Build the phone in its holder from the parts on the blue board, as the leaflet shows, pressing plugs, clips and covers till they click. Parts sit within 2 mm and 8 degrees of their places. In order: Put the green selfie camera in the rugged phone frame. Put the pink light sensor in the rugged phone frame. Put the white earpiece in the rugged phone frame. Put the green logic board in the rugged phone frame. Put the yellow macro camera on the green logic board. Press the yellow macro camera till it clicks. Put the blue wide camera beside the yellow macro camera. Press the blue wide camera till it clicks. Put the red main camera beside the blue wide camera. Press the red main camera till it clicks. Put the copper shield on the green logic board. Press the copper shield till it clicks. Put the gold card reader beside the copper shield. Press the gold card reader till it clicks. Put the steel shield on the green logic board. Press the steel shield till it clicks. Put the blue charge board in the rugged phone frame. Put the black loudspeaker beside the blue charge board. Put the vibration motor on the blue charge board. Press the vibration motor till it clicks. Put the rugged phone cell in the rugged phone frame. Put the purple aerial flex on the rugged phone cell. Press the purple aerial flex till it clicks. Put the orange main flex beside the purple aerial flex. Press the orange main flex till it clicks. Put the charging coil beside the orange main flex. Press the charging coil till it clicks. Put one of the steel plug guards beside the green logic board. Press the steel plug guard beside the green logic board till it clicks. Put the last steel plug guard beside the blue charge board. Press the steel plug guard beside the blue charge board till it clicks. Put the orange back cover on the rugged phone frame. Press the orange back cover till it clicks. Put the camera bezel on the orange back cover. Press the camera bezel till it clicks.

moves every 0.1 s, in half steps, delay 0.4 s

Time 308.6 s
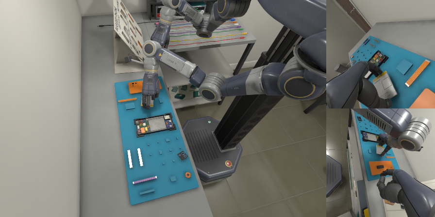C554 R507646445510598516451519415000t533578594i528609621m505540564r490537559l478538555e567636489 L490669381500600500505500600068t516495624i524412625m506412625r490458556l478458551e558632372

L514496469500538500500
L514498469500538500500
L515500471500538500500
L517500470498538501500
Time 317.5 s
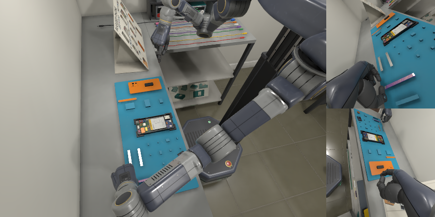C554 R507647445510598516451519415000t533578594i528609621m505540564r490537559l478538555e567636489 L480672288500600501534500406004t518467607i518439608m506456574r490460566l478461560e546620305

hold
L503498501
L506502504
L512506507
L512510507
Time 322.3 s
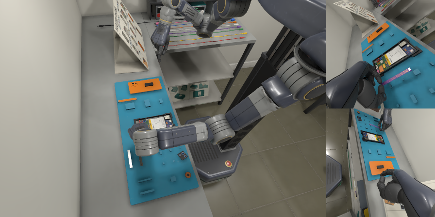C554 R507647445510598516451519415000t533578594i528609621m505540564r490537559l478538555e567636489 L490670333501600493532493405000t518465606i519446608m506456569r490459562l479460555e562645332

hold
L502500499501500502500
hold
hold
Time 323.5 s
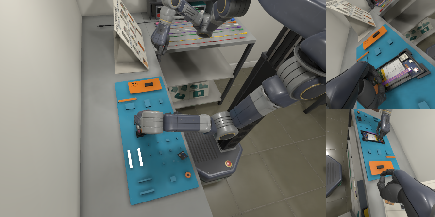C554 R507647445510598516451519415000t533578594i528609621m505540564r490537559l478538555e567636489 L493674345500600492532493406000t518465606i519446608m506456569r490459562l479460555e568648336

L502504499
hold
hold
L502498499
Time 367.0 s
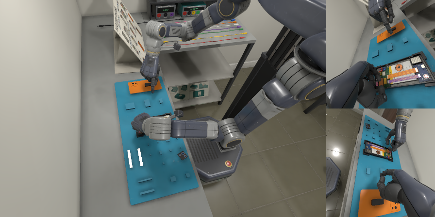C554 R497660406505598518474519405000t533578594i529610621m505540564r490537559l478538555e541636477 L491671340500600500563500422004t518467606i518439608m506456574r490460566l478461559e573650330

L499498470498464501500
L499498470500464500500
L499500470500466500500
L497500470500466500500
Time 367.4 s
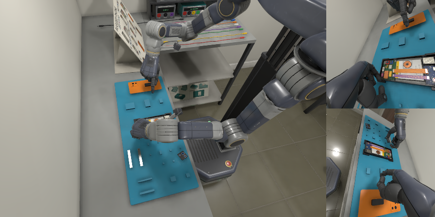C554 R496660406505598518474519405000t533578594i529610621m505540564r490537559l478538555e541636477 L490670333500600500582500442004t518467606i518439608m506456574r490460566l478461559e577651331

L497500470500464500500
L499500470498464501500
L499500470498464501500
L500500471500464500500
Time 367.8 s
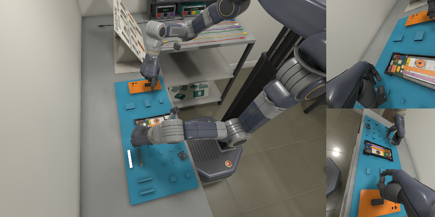C554 R496660406505598518474519405000t533578594i529610621m505540564r490537559l478538555e541636477 L489670327501600500594499466004t518467606i518439608m506456574r490460566l478461559e579652332

L498500472500466500500
L497502470498466501500
L497504470498464501500
L499504474500466500500
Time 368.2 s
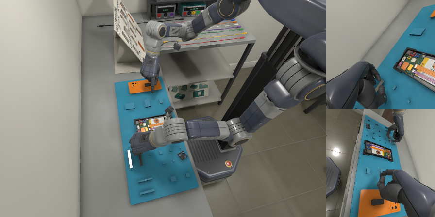C554 R497660406505598518474519405000t533578594i529610621m505540564r490537559l478538555e541636477 L488670320500600500600500493004t518467606i518439608m506456574r490460566l478461559e581653333

L499502476500472500500
L499502480498478501500
L500504487498484501500
L501502493500492500500
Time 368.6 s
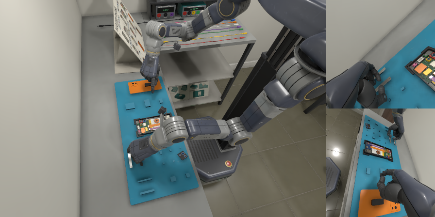C554 R496660406505598518474519405000t533578594i529610621m505540564r490537559l478538555e541636477 L487671314501600500598499519004t518467606i518439608m506456574r490460566l478461559e581653333

hold
hold
hold
L499510507t500501500
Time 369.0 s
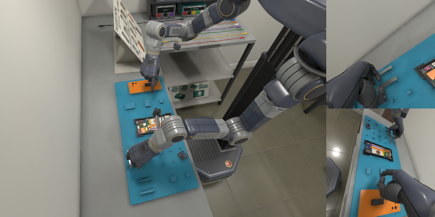C554 R496660406505598518474519405000t533578594i529610621m505540564r490537559l478538555e541636477 L487672311500600500595500531004t518467606i518439608m506456574r490460566l478461559e581653334

L495518513
L496518511499502503500
L500514504
L503510501500500500500
L503506501
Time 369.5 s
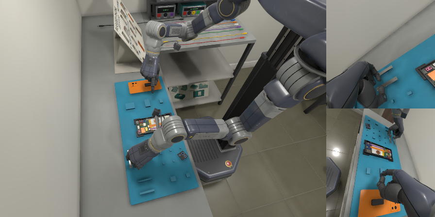C554 R497660406505598518474519405000t533578594i529610621m505540564r490537559l478538555e541636477 L487674312500600500595500531004t518467606i518439608m506456574r490460566l478461559e581653334

hold
hold
L502498499
hold
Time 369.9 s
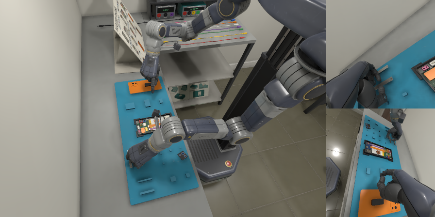C554 R496660406505598518474519405000t533578594i529610621m505540564r490537559l478538555e541636477 L486676312500600500595501531005t518467606i518439608m506456574r490460566l478461559e583653334

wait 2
Lt499495500i500505500
hold
Lt500496500
Li501505500
Lt500502499i500502499
Lm500500498r500500498l501500499
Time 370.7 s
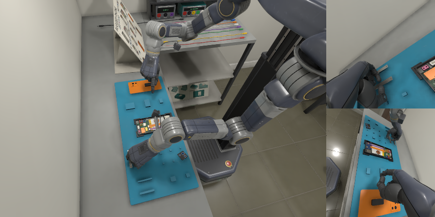C554 R496660406505598518474519405000t533578594i529610621m505540564r490537559l478538555e541636477 L486677312500600500595500531000t517464606i518442608m506456574r490460566l478461559e583653334

Lt500501499m500500497r500500497l501500498
Lt501499500i501502499m500500497
L503496501m500500497r499499498l500500498
L503490501
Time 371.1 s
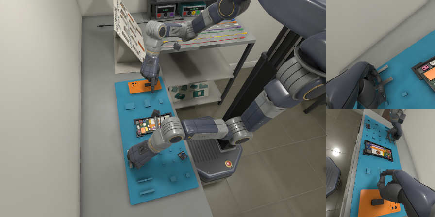C554 R496660406505598518474519405000t533578594i529610621m505540564r490537559l478538555e541636477 L486677312500600500595500531000t517464606i519444608m506456574r490460566l478461559e583653334

L502486499r500499499
L502484499t500498499m500500499
L504484513r500500499
L509484538
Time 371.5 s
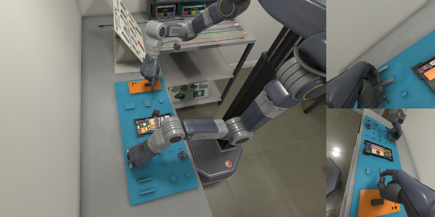C554 R497660406505598518474519405000t533578594i529610621m505540564r490537559l478538555e541636477 L486676313500600500595500531000t518465606i519445608m506456570r490459562l479461556e582653334

L514486566
L518490591
L520496606
L522502609
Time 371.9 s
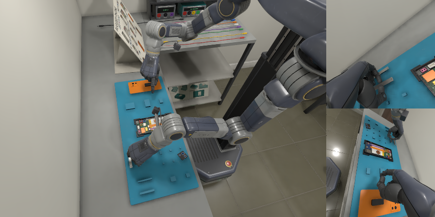C554 R496660406505598518474519405000t533578594i529610621m505540564r490537559l478538555e541636477 L487673316500600500595500531000t518465606i519445608m506456569r490459562l479461556e582653335

L518508598
L515514577
L511512550
L506504522
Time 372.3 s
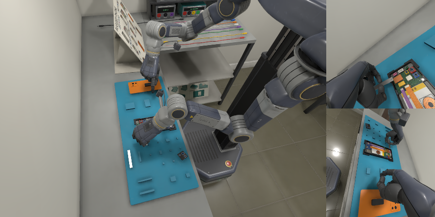C554 R497660406505598518474519405000t533578594i529610621m505540564r490537559l478538555e541636477 L491672338499600499595501531000t518465606i519445608m506456569r490459562l479461556e586654337

hold
hold
hold
hold
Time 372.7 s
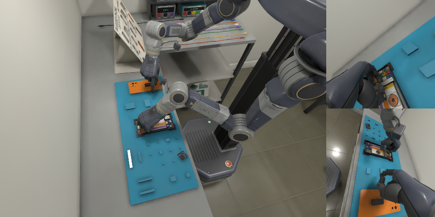C554 R496660406505598518474519405000t533578594i529610621m505540564r490537559l478538555e541636477 L493674350500600499595500531000t518465606i519445608m506456569r490459562l479461556e587654338

L501498497
L500498496
hold
hold
hold
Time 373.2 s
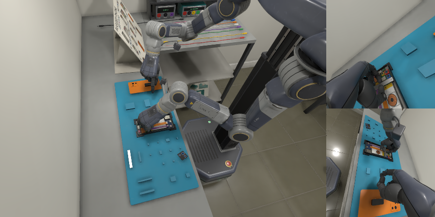C554 R496660406505598518474519405000t533578594i529610621m505540564r490537559l478538555e541636477 L493674350500600500595500531000t518465606i519445608m506456569r490459562l479461556e587654338

L502504499504498485500
L499506498508496471500
L496506497510496471500
L499506498507496477500
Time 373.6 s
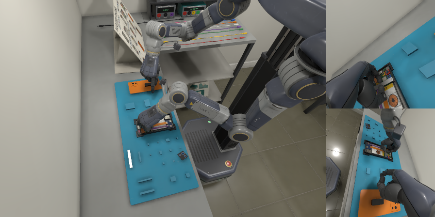C554 R496660406505598518474519405000t533578594i529610621m505540564r490537559l478538555e541636477 L492674349500600500595500531000t518465606i519445608m506456569r490459562l479461556e587654338

L502502499504498485500
Li500501500l500499500
L502498499500500500500
hold
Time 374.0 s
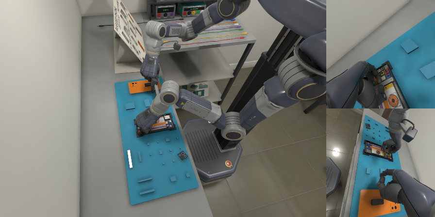C554 R496660406505598518474519405000t533578594i529610621m505540564r490537559l478538555e541636477 L492675349517598506593482533000t518465606i519445607m506456569r490459562l479461556e579652339

Li500502499
hold
hold
Li499500500m500500501r500500501
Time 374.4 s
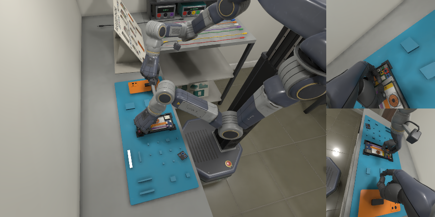C554 R497660406505598518474519405000t533578594i529610621m505540564r490537559l478538555e541636477 L492675349522597506592477533000t518463605i519446608m506456569r490459562l478460556e575651339

Lt500502501i499496501m500500502r500500502l500500501
Lt500504501i499494501l501501503
Li499494500m500500502r500500502
Lm500500502r500500502l501501503
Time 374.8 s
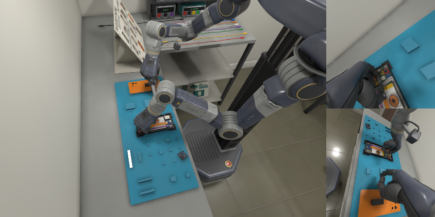C554 R496660406505598518474519405000t533578594i529610621m505540564r490537559l478538555e541636477 L492675349522597506592478533000t518463605i519446607m506456569r490459562l478460556e576651339

Lm500500502r500500502
L502496499m500500502l500500501
L502490499m500500502
L502484499r500501501
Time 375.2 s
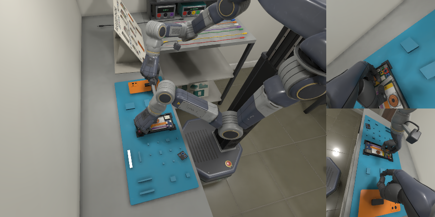C554 R496660406505598518474519405000t533578594i529610621m505540564r490537559l478538555e541636477 L492675349522597506592478533003t518467606i518440607m506456572r490459565l479461559e576651339

L502482499
R500500482 L496484482499500503500
R499500461 L488486461498500505500
R496500437 L480488436498500510500
R495502420e445486460 L473490417497502512500
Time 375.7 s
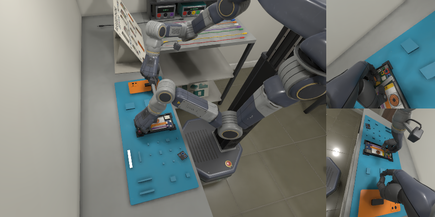C554 R496660406505598518474519405000t533578594i529610621m505540564r490537559l478538555e541636477 L492673349521597506592478533004t518467606i518439608m506456574r490460566l479461560e575651339

R495504411e442482453 L469494408496502515500
R494502410 L467498409496502515500
R495502411 L470500410496502515500
R496502413 L471504412496502515500
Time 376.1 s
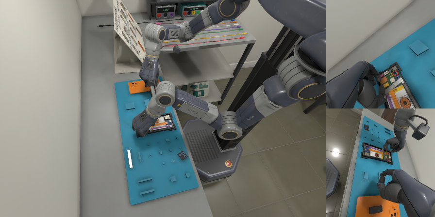C554 R496661396505598518475519405000t533578594i529610621m505540564r490537559l478538555e533634471 L489670339517599505593483533004t518467606i518439608m506456574r490460567l479461560e574651337

R495502425 L475506425495502513500
R496502442 L481508442496502511500
R498500468499502503500 L491506467
R502498490
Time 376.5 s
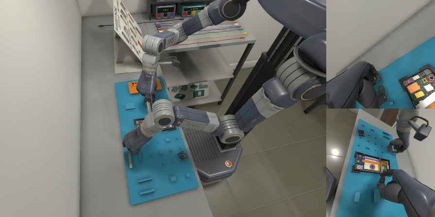C554 R494662376506598519475520405000t533578594i529610621m505540564r490537559l478538555e522630458 L481670319506600502595494532004t518467606i518439608m506456574r490460567l479461560e573650333

hold
hold
hold
hold
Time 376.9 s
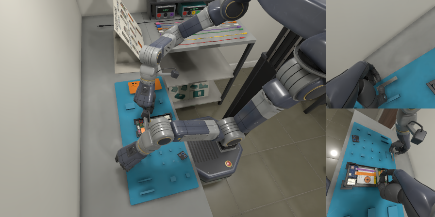C554 R493662366505598519474519406000t533578594i529610621m505540564r490537559l478538555e519629452 L477672308500600500595500531004t518467606i518439608m506456574r490460567l479461560e573650331

hold
L502500504
hold
hold
hold
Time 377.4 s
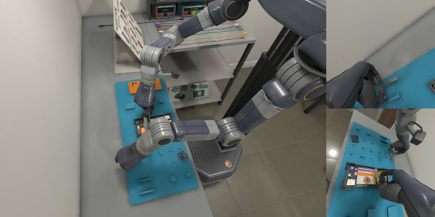C554 R493662366505598519474519405000t533578594i529610621m505540564r490537559l478538555e519629452 L477672308500600500595500531004t518467606i518439608m506456574r490460567l479461560e573650331

R509510496494500501500
R519520489486500502500
R523524487484500503500
R523524487483500506500e534528515
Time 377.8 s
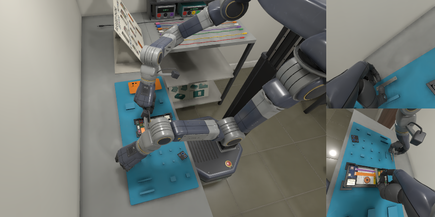C554 R493662366505598518474519405000t533578594i529610621m505540564r490537559l478538555e519629452 L477672309500600500595500531004t518467606i518439608m506456574r490460567l479461560e573650331

R523524487483500506500
R521522488485500505500
R514520491490500503500
R505516497
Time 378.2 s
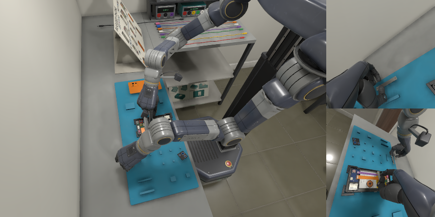C554 R497667363502600507473508404000t533578594i529610621m505540564r490537559l478538555e526635455 L477672309500600500595500531004t518467606i518439608m506456574r490460567l479461560e573650331

R501510502
R501506502
hold
hold
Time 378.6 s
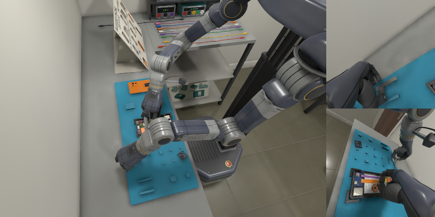C554 R500671360500600500473500404000t533578594i529610621m505540564r490537559l478538555e531639456 L477672309500600500595500531004t518467606i518439608m506456574r490460567l479461560e573650331

R500498500
R497498499
R497498499
R497500499
R497500499
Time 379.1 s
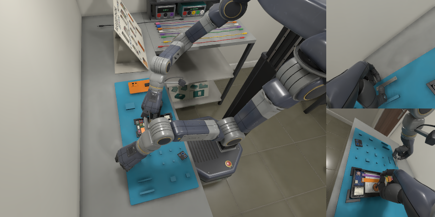C554 R499673360500600500473500404000t533578594i529610621m505540564r490537559l478538555e532640456 L477672309500600500595500531004t518467606i518439608m506456574r490460567l479461560e573650331

R497498499
R497498499
hold
R500500500
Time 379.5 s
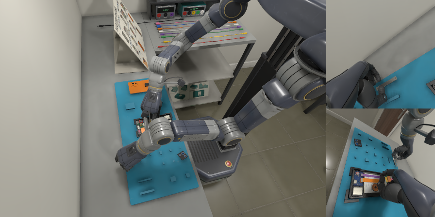C554 R499673360500600500473500404000t533578594i529610621m505540564r490537559l478538555e531640456 L477672309500600500595500531004t518467606i518439608m506456574r490460567l479461560e573650331

R501498502
R503494501
R505488502
R504482500
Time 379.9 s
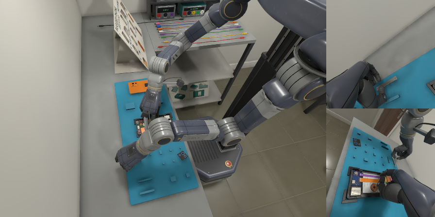C554 R498672360500600500473500404000t533578594i529610621m505540564r490537559l478538555e531639455 L477672309500600500595500531004t518467606i518439608m506456574r490460567l479461560e573650331

R501476502502500499500
R492474511512500497500
R484474521520500495500
R478476524523500493500
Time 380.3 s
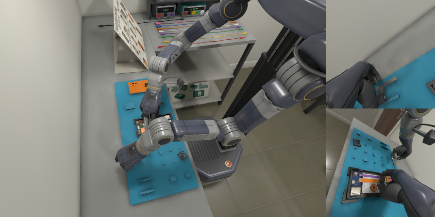C554 R498671360500600500473500404000t533578594i529610621m505540564r490537559l478538555e531639456 L477672309500600500595500531004t518467606i518439608m506456574r490460567l479461560e573650331

R480476523523500493500
R489484514
R498494505504500500500
hold
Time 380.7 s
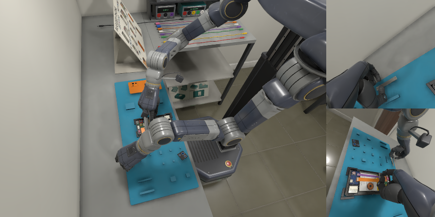C554 R495666363503599510473510404000t533578594i529610621m505540564r490537559l478538555e522632453 L477672309500600500595500531004t518467606i518439608m506456574r490460567l479461560e573650331

hold
R502510499
R501522497
R502524499
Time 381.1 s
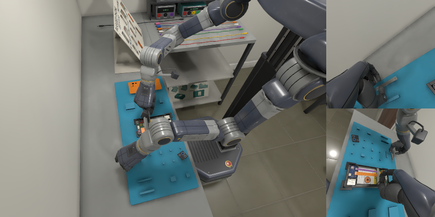C554 R493663366505598518474519405000t533578594i529610621m505540564r490537559l478538555e519629452 L477672309500600500595500531004t518467606i518439608m506456574r490460567l479461560e573650331

R503520501
R501514502500500500500
R501508502
hold
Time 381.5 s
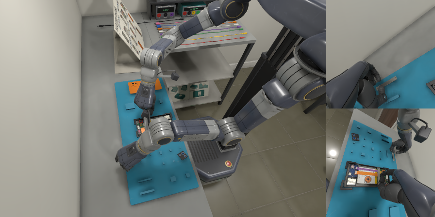C554 R493666366505598518474519405000t533578594i529610621m505540564r490537559l478538555e520630452 L477672309500600500595500531004t518467606i518439608m506456574r490460567l479461560e573650331

R503500501
hold
R503500501
hold
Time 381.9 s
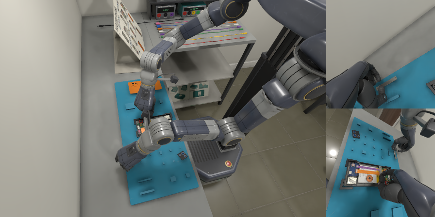C554 R493669366505598518474519405000t533578594i529610621m505540564r490537559l478538555e521632452 L477672309500600500595500531004t518467606i518439608m506456574r490460567l479461560e573650331

R503502501
R503504501
R503508501
R503518501e498498501
R503526501
R504536503
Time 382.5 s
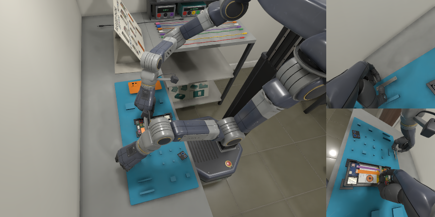C554 R493669366505598518474518405000t533578594i529610621m505540564r490537559l478538555e522632452 L477672309500600500595500531004t518467606i518439608m506456574r490460567l479461560e573650331

R503546501
R503546501
R504540503i500502500
R504522500
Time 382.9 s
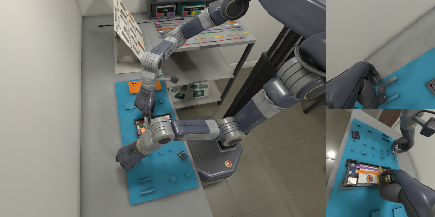C554 R493670366504599514473515405000t533578594i529609621m505540564r490537559l478538555e522632453 L477672309500600500595500531004t518467606i518439608m506456574r490460567l479461560e573650331

R504502500
R504486498i499501500
R504472498i499501500
R506460499
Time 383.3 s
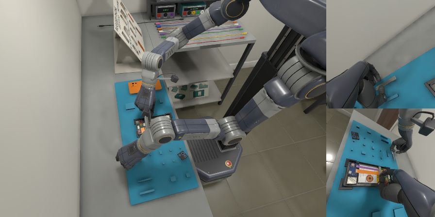C554 R493670366504599511473511404000t533578594i529609621m505540564r490537559l478538555e524634455 L477672309500600500595500531004t518467606i518439608m506456574r490460567l479461560e573650331

R505458502
R503472501i500499500
hold
hold
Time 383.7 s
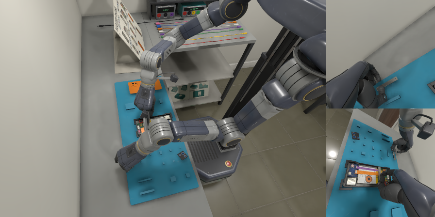C554 R493665366505598518474518405000t533578594i528611621m505540564r490537559l478538555e520631452 L477672308500600500595500531004t518467606i518439608m506456574r490460567l479461560e573650331

hold
R503500501 L498508505t500501500i500499500
L494516512
L496516511
